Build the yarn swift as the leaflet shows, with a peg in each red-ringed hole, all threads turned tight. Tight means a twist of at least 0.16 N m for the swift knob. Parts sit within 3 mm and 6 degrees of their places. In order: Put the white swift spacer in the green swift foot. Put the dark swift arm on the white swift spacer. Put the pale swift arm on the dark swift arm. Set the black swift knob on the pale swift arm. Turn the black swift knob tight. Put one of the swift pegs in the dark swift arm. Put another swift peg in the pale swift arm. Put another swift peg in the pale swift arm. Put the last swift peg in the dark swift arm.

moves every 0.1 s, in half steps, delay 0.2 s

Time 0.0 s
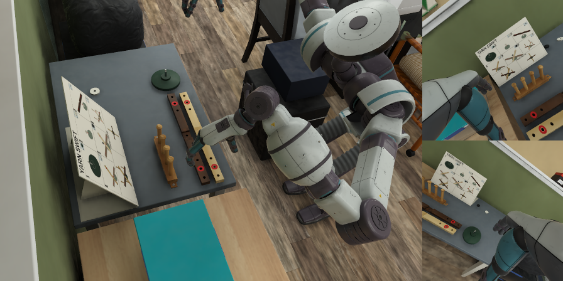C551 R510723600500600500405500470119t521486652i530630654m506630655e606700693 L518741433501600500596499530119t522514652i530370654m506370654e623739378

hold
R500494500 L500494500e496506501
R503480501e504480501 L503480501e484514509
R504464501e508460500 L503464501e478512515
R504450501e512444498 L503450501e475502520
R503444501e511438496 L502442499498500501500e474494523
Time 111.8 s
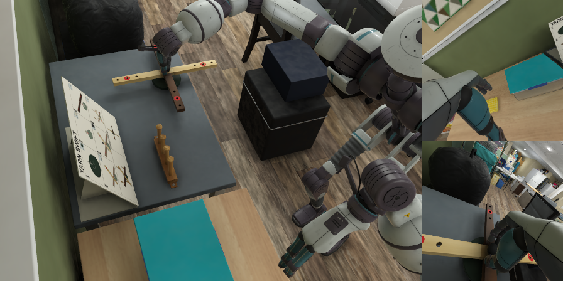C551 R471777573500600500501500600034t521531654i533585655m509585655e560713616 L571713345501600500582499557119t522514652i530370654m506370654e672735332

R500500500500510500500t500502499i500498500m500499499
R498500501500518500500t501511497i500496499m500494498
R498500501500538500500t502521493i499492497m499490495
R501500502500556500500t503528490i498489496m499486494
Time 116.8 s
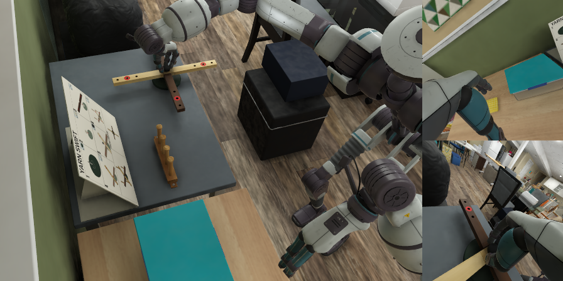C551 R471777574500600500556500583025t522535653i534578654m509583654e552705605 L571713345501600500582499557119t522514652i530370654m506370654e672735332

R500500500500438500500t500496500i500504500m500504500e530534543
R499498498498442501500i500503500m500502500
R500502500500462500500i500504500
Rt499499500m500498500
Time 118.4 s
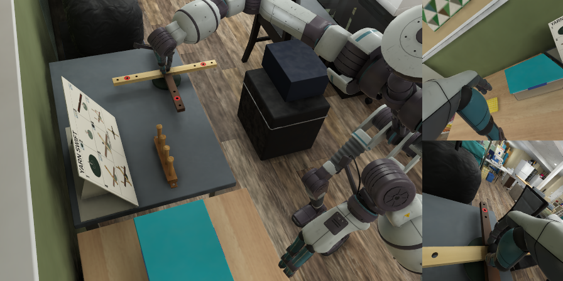C551 R471778573500600500520500598023t521536653i533576654m509581655e558712613 L571713345501600500582499557119t522514652i530370654m506370654e672735332

R501496502502554499500
R501498502502534499500t502524492i499490497e484482476
R500498500
Rt501522493i499492497m499487495
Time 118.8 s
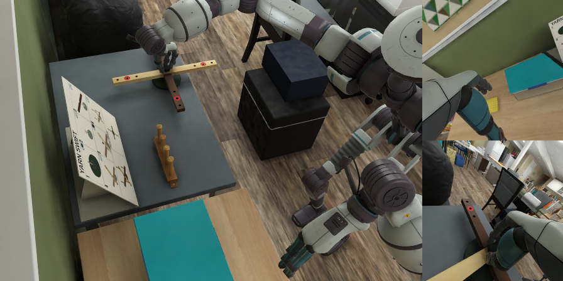C551 R471778574500600500557500582021t522537653i533576654m509581655e552706605 L571713345501600500582499557119t522514652i530370654m506370654e672735332

Rt500516495i499495498m500489496
hold
Rm500489496
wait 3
Rt500509498i499497499m500494498
R502498499500498500500t500500501i500499500m500499500
R502498499500492500500t500499500i500501500m500501500
R501498497500484500500
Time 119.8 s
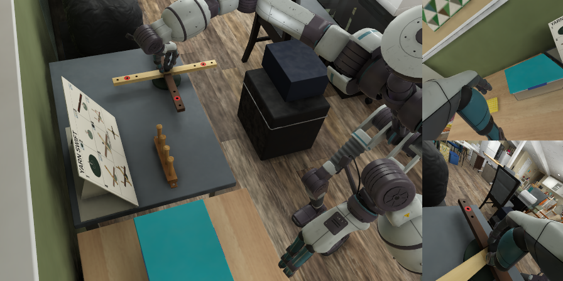C551 R471778574500600500558500581022t522537653i533576654m509582655e551705604 L571713345501600500582499557119t522514652i530370654m506370654e672735332

R499500498500464500500t500500499i500501500m500501500e513518521
R499500498500446500500t499499500i500501500m500501500e524536537
R500500500500438500500t499496500i500503500m500504500
R499500498500440500500i500504500
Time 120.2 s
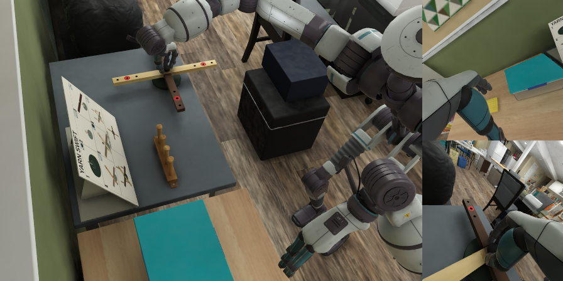C551 R471777573500600500547500588026t522535653i534578654m509584655e553706606 L571713345501600501582499557119t522514652i530370654m506370654e672735332

R499498498500462500500i500503500
Ri500503500m500500499
R500500500498498501500i500503500m500499499
R500502500t500499500
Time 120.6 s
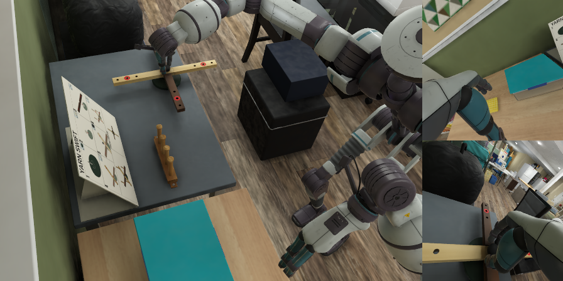C551 R471777573501600501511499599033t522531653i534582654m509587655e558712613 L571713345501600500582499557119t522514652i530370654m506370654e672735332

Ri500502501m500499500
hold
hold
hold
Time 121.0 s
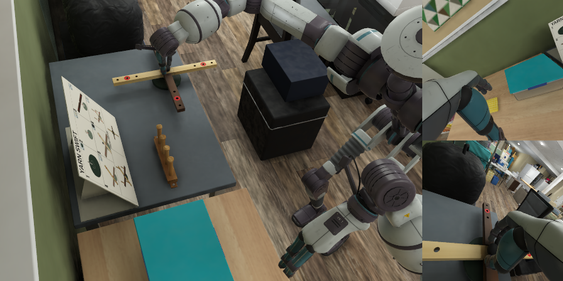C551 R471777573501600500510500600035t522530653i534586655m509586654e559712614 L571713345501600500582499557119t522514652i530370654m506370654e672735332

R498502501
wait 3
Rt500503500i500495500m500496500
R500500500500502500500t500506500i500494500m500493500
Rt500509500i500494500m500495500
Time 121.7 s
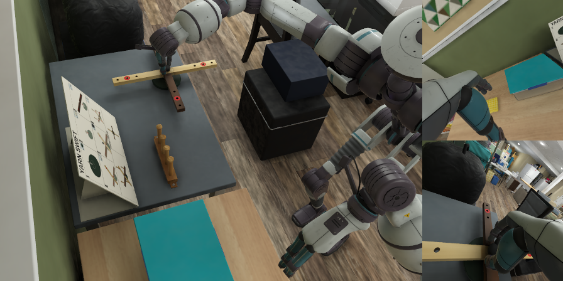C551 R470777573501600500510500600035t522530653i534585655m509586654e559712614 L571713345501600500582499557119t522514652i530370654m506370654e672735332

R500500500500504500500t500503501i500494500m500500499
R500500500500510500500t500503499i499497499m500497499
R501500502500518500500t501513496i499494498m499491497
R501502502500538500500t502522492i498491496m499486495
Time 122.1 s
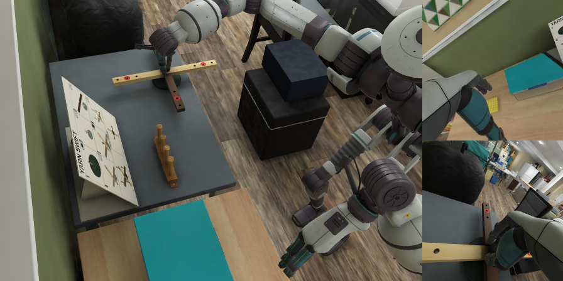C551 R470777573500600500512500599025t522535654i534577655m509583655e558712614 L571713345501600500582499557119t522514652i530370654m506370654e672735332

R501500502502556499500t502521493e472478463
R501500502502560499500t501517495i499495498m500491496e471466459
R503498501502554499500t501519494i499494498m500489496e476464463
R502496499500534500500t501521493i499492497m499488495
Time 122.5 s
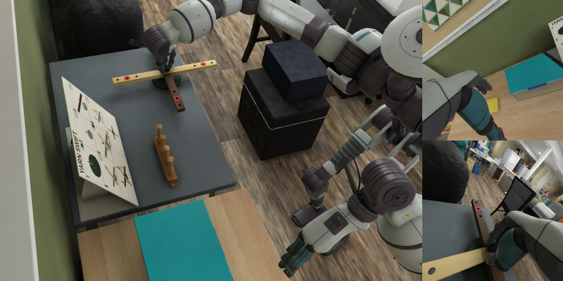C551 R470778574500600500541500591021t522537652i533575653m509581654e555710609 L571713345501600500582499557119t522514652i530370654m506370654e672735332

R500498500t501522493m499487495
hold
Rt500519494i499493498m500488496
Rt500514496i499496499m500491497
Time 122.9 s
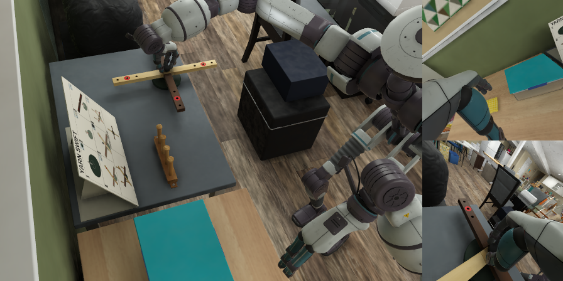C551 R470778574500600500559500581021t522537652i533575653m509581654e552705604 L571713345501600500582499557119t522514652i530370654m506370654e672735332

hold
R502498499
Rt499514496
R501496497t499516495i499494498m500490496
Rt500518494i499493498m499488495
Rt500521493i499492497m499487495
Rt500522493m499486495
Rt500511497i499496499m500493498
Rt500499500i500501500m501500500
R502498499500496500500
R501498497500490500500t500499500i500501500m500501500
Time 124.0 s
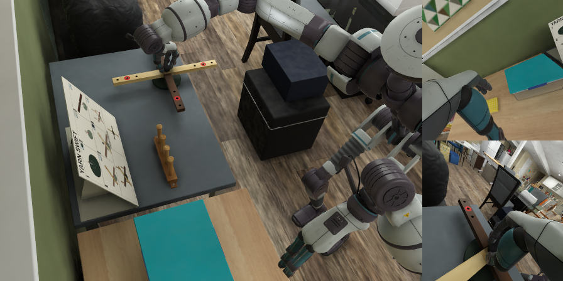C551 R471778574500600500558500581022t523537652i533576654m509582655e552705604 L571713345501600500582499557119t522514652i530370654m506370654e672735332

R499498498500476500500
R499498498500454500500t499499500i500501500m500501500e520524530
R499500498500438500500t499497500i500503500m500503499
R500502500500436500500m500503499e533534544
